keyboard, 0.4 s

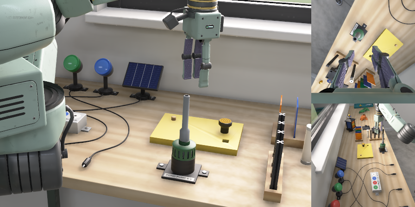R 103 344 958, 0 100 0, -34 0 94, 48. Base. Camera 576, 1 40 92, 100 -2 0

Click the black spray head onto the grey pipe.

> d43 f38 w61
